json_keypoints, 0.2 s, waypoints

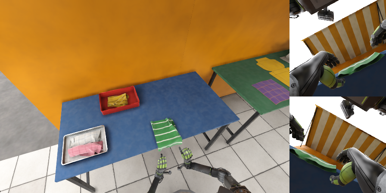R 477 -88 719, 79 22 57, -59 0 81, 58, tips 15 10 124, 21 83 126, 4 83 125, -13 85 122, -28 86 109. L 475 89 715, 77 -25 58, 60 -2 -80, 52, tips 15 -13 124, 21 -80 125, 4 -80 125, -13 -81 122, -28 -83 109. Base. Camera 144 341 1909, 64 -20 -74, -32 -95 -2
{"right": {"points": [382.0, -114.1, 649.7, 499.7, -87.9, 687.1, 453.6, -87.7, 750.2], "thumb": [15.3, 10.2, 124.0], "index": [20.8, 83.4, 125.6], "middle": [3.7, 83.4, 125.3], "ring": [-12.8, 84.6, 122.1], "little": [-27.7, 85.9, 109.0]}, "left": {"points": [382.5, 119.3, 645.1, 496.9, 88.5, 685.8, 453.9, 90.2, 743.9], "thumb": [15.1, -12.9, 124.0], "index": [21.2, -80.3, 125.2], "middle": [4.0, -80.3, 125.1], "ring": [-12.5, -80.7, 121.6], "little": [-27.5, -83.0, 109.1]}, "base": [0.0, 0.0, 0.000]}

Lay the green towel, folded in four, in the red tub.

{"right": {"points": [395.7, -113.9, 642.0, 509.5, -87.7, 690.2, 457.4, -87.5, 749.0], "thumb": [15.4, 9.9, 124.0], "index": [20.8, 83.2, 125.6], "middle": [4.2, 83.6, 125.3], "ring": [-12.9, 84.4, 122.1]}, "left": {"points": [396.0, 119.1, 637.7, 506.5, 88.8, 688.3, 458.9, 90.2, 742.2], "index": [21.1, -80.5, 125.2], "ring": [-12.5, -80.8, 121.6], "little": [-27.3, -82.5, 109.0]}}
